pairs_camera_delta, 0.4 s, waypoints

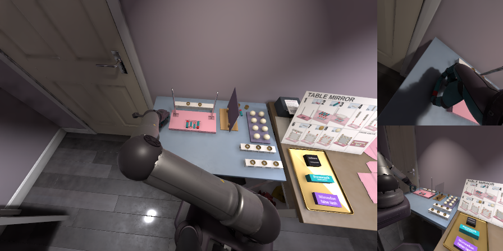R -169 -22 871, 0 53 85, 15 -84 53, 31, tips 15 14 125, 15 76 126, 6 44 74, -10 40 66, -22 39 60. Base. Camera 745, 0 -53 -85

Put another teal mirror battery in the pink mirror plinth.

position x=+19 y=-14 z=-38 grip=-17 thumb thumb_x=+1 thumb_y=+18 thumb_z=-2 index index_x=+1 index_y=-15 index_z=-3 middle middle_x=+0 middle_y=+0 middle_z=-5 ring ring_x=+0 ring_y=+0 ring_z=-5 little little_x=+2 little_y=+1 little_z=-5
